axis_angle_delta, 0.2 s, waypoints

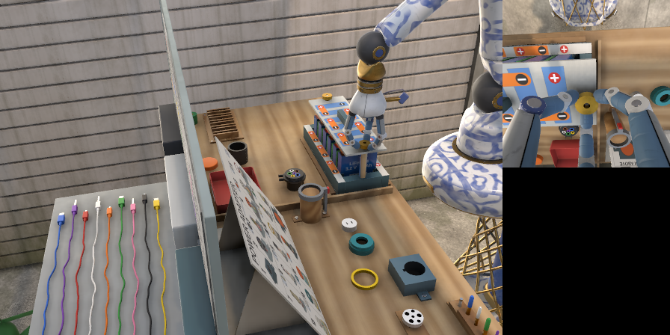R 405 9 149, 1 0 -100, 52 85 0, 23, tips 0 -19 146, 17 9 146, -17 10 146. Base. Camera 857 1107 838, -12 -83 -54, -98 17 -5

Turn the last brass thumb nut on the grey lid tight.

position: 0.1 0.0 0.0; rotation: 0.01 0.00 -1.00 26.4; gripper: 0.9; thumb: 0.0 1.2 -0.5; index: -1.4 -0.6 -0.7; middle: 1.3 -0.8 -0.7
base: 0.0 0.0 0.0
